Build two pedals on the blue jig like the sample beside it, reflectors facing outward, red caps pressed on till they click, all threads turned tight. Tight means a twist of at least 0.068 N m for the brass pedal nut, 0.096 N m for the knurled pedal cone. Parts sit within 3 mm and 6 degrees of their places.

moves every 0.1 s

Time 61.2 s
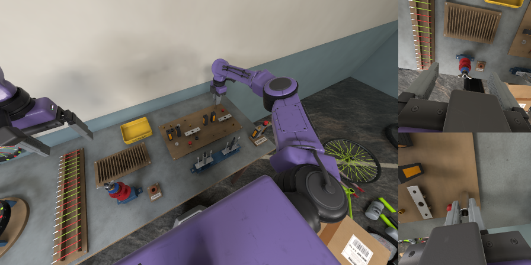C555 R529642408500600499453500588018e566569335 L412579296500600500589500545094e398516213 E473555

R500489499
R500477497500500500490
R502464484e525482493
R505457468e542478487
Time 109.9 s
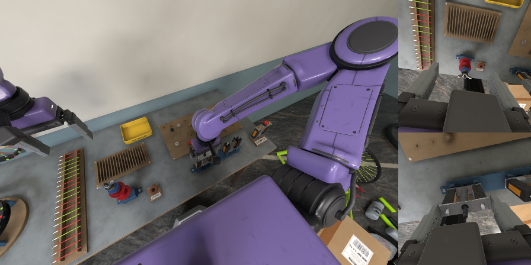C555 R508630311500600500588500547094e578530318 L412579296500600500589500545094e398516213 E473555

R501478501
R504473509
R509475519e525504491
R516488536e529516496
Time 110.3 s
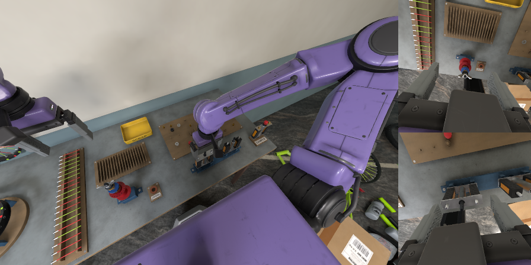C555 R509622315500600500588500548094e583530315 L412579296500600500589500545094e399516214 E473555

R523503551
R528515562
R531520567
R532522569e518528505
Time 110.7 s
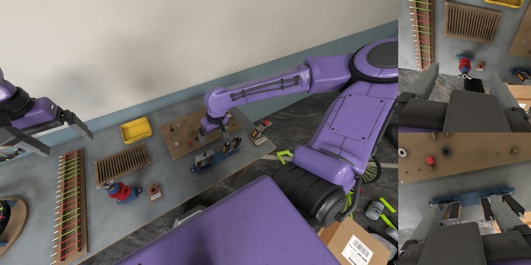C555 R517626334499600499588501548094e592537315 L412579296500600500589500545094e398516213 E473555

R533522570e512527507
R533523570e508525508
R533524571e502522510
R533524571
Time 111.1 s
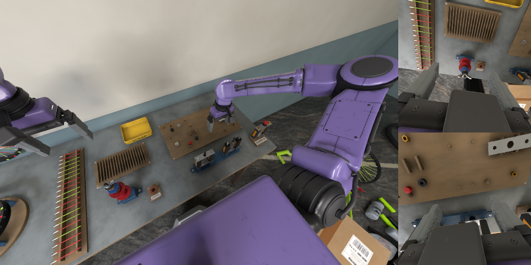C555 R528633356499600499588501548094e595546317 L412579296500600500589500545094e398516213 E473555

R533523571
R532522569
R530522566
R524523552
